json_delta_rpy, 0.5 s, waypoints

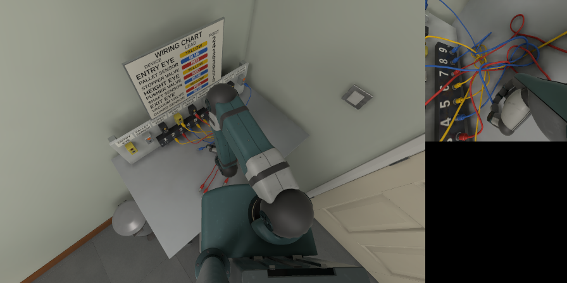R 457 187 55, 64 75 -18, 33 -48 -81, 0, tips 18 37 106, 19 50 108, 7 45 63. Camera 5 172 941, 47 -1 -88, -2 -100 0

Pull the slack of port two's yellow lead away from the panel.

{"arm": {"position": {"x": -66.5, "y": 17.8, "z": -0.1}, "rotation": {"roll": 0.1, "pitch": -0.4, "yaw": 6.3}, "thumb": {"thumb_x": 0.8, "thumb_y": 7.5, "thumb_z": -4.2}, "index": {"index_x": 1.4, "index_y": -7.1, "index_z": -4.9}, "middle": {"middle_x": 0.0, "middle_y": -0.3, "middle_z": 0.1}}}
